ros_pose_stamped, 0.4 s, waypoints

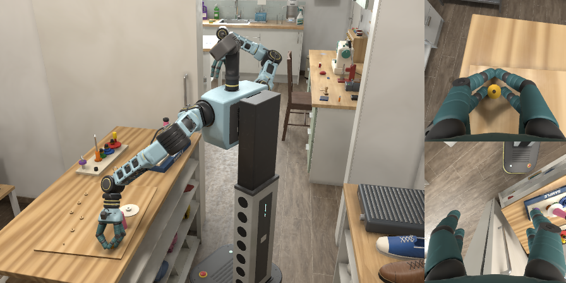R 392 -329 397, 0 0 -100, 0 100 0, 112, tips 19 -66 131, 19 66 131, -19 66 131, -19 -66 131. L 42 711 34, -32 42 -85, 80 60 0, 0, tips 19 6 130, 19 -7 131, -19 -20 131, -19 17 131. Base. Camera -975 1264 979, 61 -67 -43, -74 -67 -1
right_pose: {position: {x: 0.3918, y: -0.3292, z: 0.3968}, orientation: {x: 0.000, y: -1.000, z: 0.001, w: 0.001}}
right_gripper: {position: 0.1117}
right_thumb: {thumb_x: 0.0186, thumb_y: -0.0659, thumb_z: 0.1311}
right_index: {index_x: 0.0186, index_y: 0.0657, index_z: 0.1312}
right_middle: {middle_x: -0.0186, middle_y: 0.0657, middle_z: 0.1312}
right_ring: {ring_x: -0.0186, ring_y: -0.0657, ring_z: 0.1312}
left_pose: {position: {x: 0.0424, y: 0.7107, z: 0.0343}, orientation: {x: -0.428, y: -0.860, z: -0.123, w: 0.248}}
left_gripper: {position: 0.0000}
left_thumb: {thumb_x: 0.0186, thumb_y: 0.0056, thumb_z: 0.1301}
left_index: {index_x: 0.0186, index_y: -0.0069, index_z: 0.1306}
left_middle: {middle_x: -0.0186, middle_y: -0.0200, middle_z: 0.1309}
left_ring: {ring_x: -0.0186, ring_y: 0.0166, ring_z: 0.1309}
base: {forward: 0.0000, left: 0.0000, turn_left: 0.000}

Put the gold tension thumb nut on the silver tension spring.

right_pose: {position: {x: 0.3919, y: -0.3291, z: 0.3968}, orientation: {x: 0.000, y: -1.000, z: 0.001, w: 0.001}}
left_pose: {position: {x: 0.0425, y: 0.7107, z: 0.0580}, orientation: {x: -0.428, y: -0.860, z: -0.123, w: 0.248}}
left_thumb: {thumb_x: 0.0186, thumb_y: 0.0039, thumb_z: 0.1293}
left_index: {index_x: 0.0186, index_y: -0.0039, index_z: 0.1288}
left_middle: {middle_x: -0.0186, middle_y: -0.0150, middle_z: 0.1293}
left_ring: {ring_x: -0.0186, ring_y: 0.0113, ring_z: 0.1295}
base: {forward: 0.0002, left: -0.0004, turn_left: 0.000}
